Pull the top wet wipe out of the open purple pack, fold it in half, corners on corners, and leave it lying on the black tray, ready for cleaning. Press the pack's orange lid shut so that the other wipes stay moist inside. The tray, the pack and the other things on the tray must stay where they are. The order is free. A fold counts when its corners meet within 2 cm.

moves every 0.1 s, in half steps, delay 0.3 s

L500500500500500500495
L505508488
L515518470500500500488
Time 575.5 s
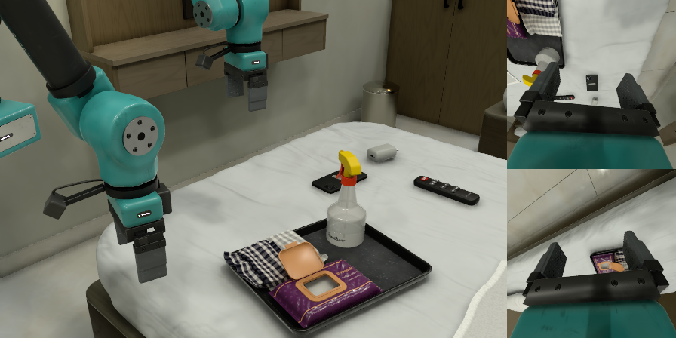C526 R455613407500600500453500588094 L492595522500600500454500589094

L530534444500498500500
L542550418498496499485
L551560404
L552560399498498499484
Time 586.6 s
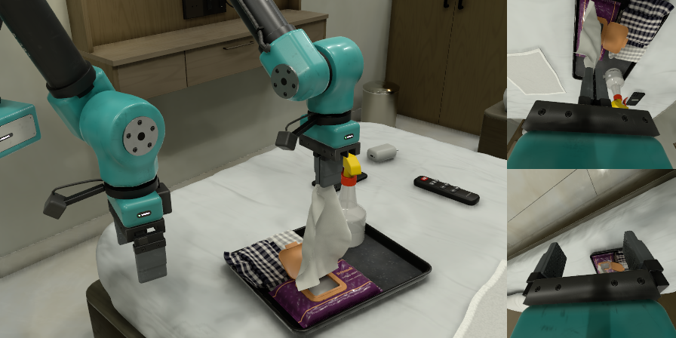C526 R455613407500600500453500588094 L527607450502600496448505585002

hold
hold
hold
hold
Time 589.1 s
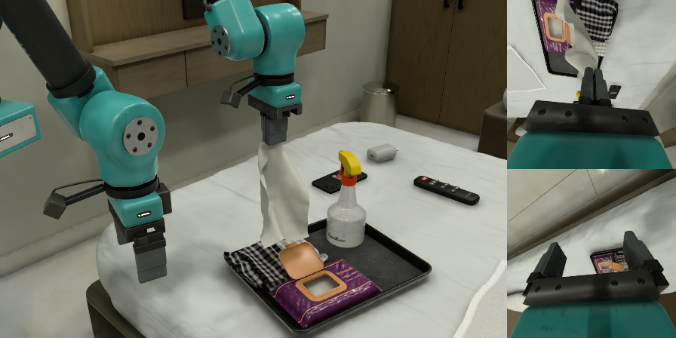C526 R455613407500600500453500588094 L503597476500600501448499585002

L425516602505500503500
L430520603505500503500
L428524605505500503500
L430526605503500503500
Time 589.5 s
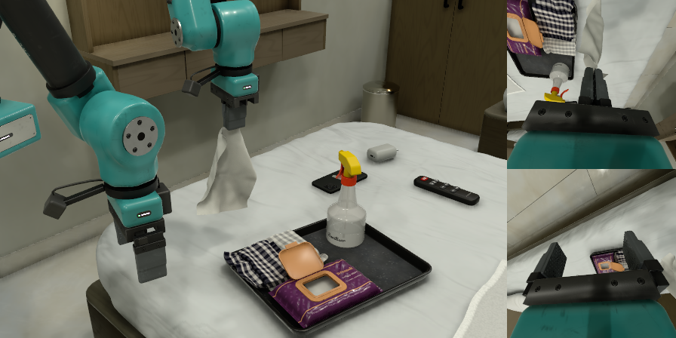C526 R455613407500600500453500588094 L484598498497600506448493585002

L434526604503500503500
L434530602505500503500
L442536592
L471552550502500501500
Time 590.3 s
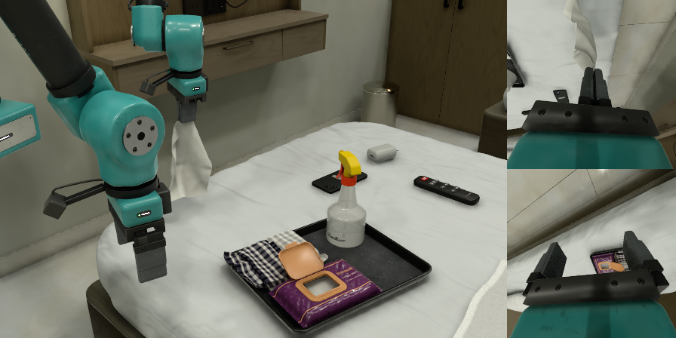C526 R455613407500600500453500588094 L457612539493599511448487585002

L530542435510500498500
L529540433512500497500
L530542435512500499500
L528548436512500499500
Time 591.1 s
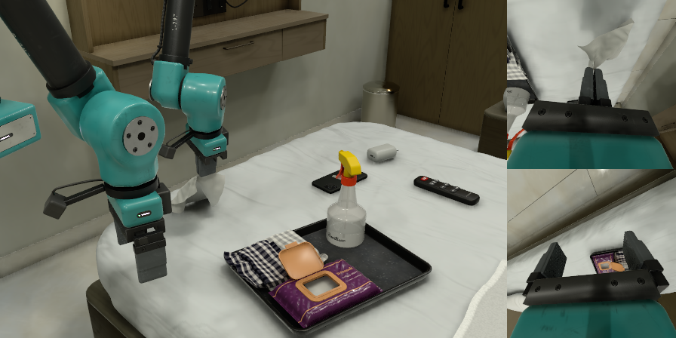C526 R455613407500600500453500588094 L469635516494597523448477582002

L521552458513500495500
L519546467511500493500
L515538476509498494500
L509522486
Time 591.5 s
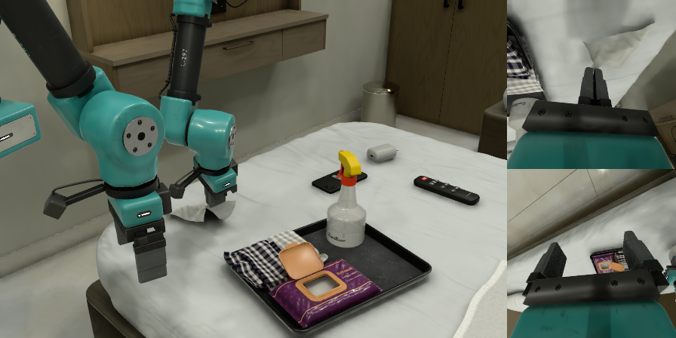C526 R455613407500600500453500588094 L475647504495594533447469579002

hold
hold
L498500500
hold
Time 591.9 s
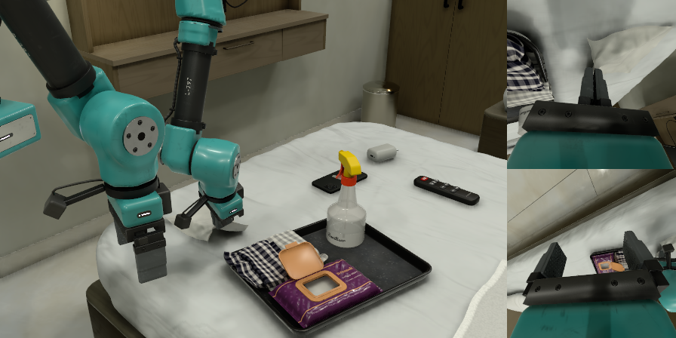C526 R455613407500600500453500588094 L478655498499592540445466576002

hold
hold
L501516496495502505500
L502530491493502512500
L502536489492500516500
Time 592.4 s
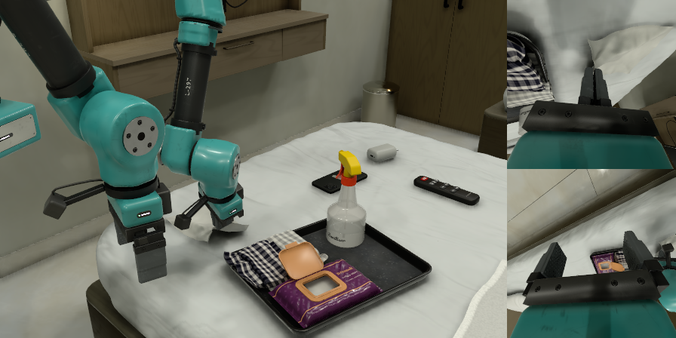C526 R455613407500600500453500588094 L478655498499592539445466576002

L500534490490500517500
L502532491489500515500
L503526493491500512500
L501514496496500507500
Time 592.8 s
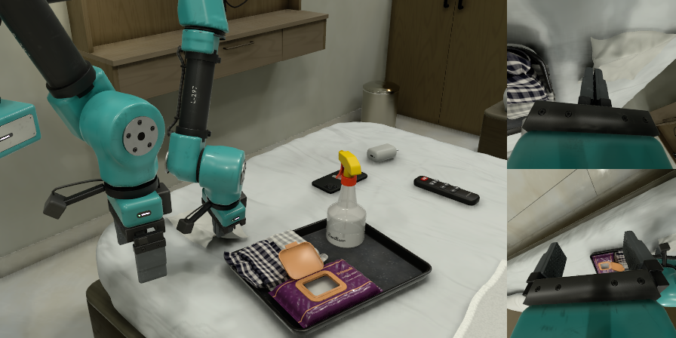C526 R455613407500600500453500588094 L478661497492593535448466578002

hold
hold
hold
L514494497493500497500
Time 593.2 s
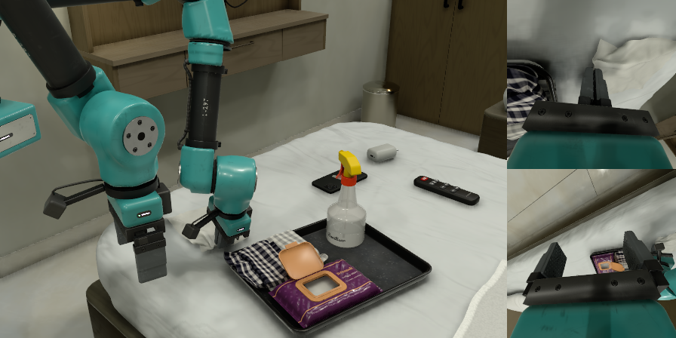C526 R455613407500600500453500588094 L478666495483594529451467580002

L527482492488500495500
L529460491486500493500
L525438492484500492500
L517424494486498491500
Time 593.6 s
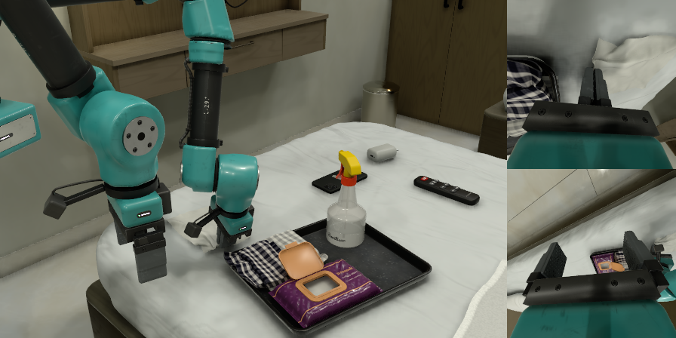C526 R455613407500600500453500588094 L480665495484595526451470582002

L514414497488496491500
L512406499488492493500
L512400499488486493500
L512392499488480493500
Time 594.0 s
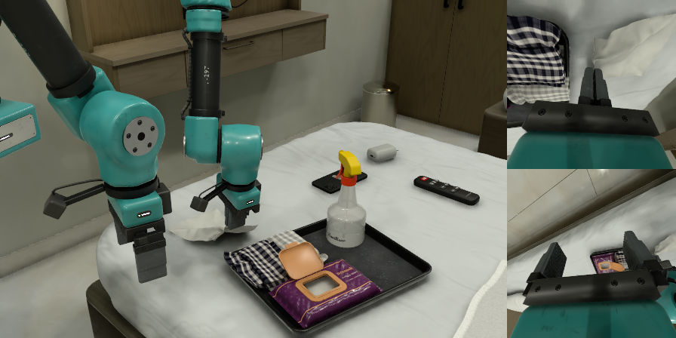C526 R455613407500600500453500588094 L485651493491598515448482584002

L514394499490478494500
L523396493492472494500
L533400484494464493500
L552418467497450495500
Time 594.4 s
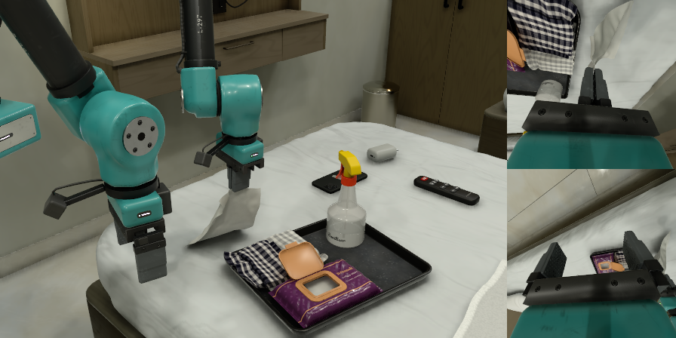C526 R455613407500600500453500588094 L488628493496600505438493578002

L567440451498440499500
L575454441500434500500
L577462437502432500500
L582472438500432500500
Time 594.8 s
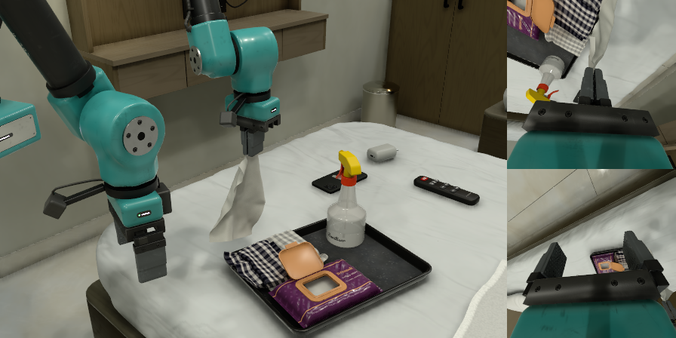C526 R455613407500600500453500588094 L497608487500600500416499554002

L585480441500434498500
L587494442500434498500
L585508451502438500500
L581524471502448500500
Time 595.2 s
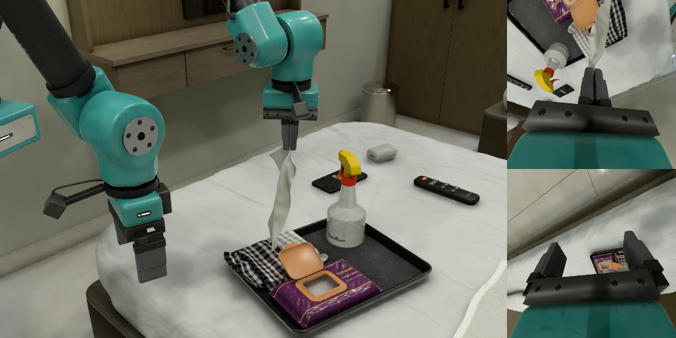C526 R455613407500600500453500588094 L515600474499600500400499504002

L576536490500460498500
L566546509500474498500
L554550520501486496500
L543554527503494495500
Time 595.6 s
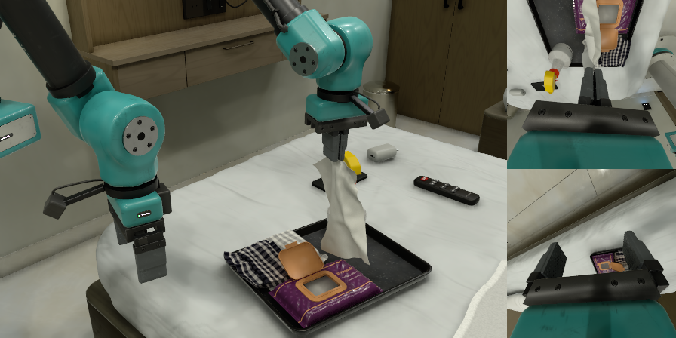C526 R455613407500600500453500588094 L533603465499600500408499462002

L538556524503500495500
L538556524503500493500
L540554523504500491500
L549548523507502488500
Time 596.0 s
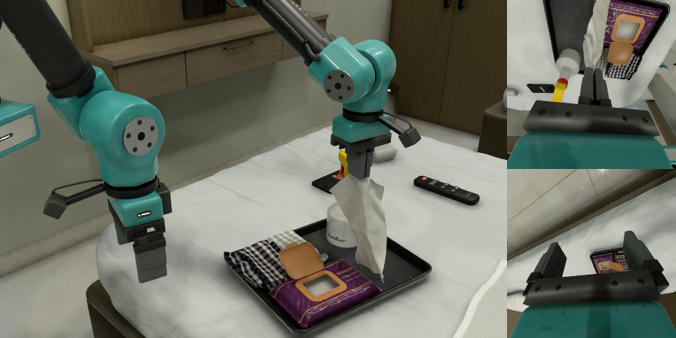C526 R455613407500600500453500588094 L545614469501600501412501452002

L555542526510502483500
L560538527511500479500
L562538527511500477500
L560538527508502473500
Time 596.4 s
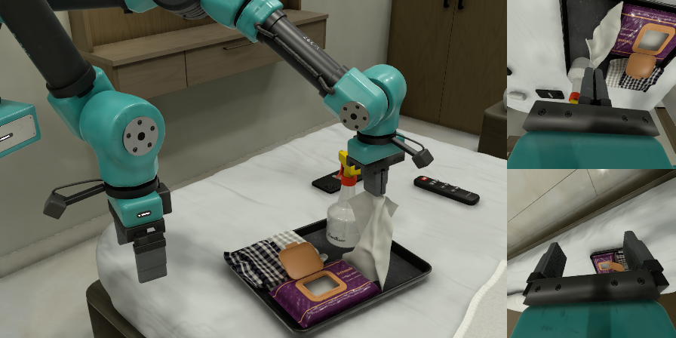C526 R455613407500600500453500588094 L554625474508600505412509453002

L557540525507504470500
L555544522505506468500
L547544518503506470500
L533542511503504479500
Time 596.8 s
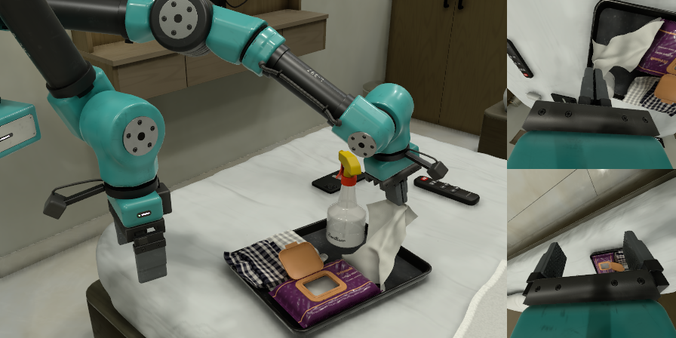C526 R455613407500600500453500588094 L567633480525596512415528455002

L517536504503502485500
L509524502
L504506501500502498500
hold
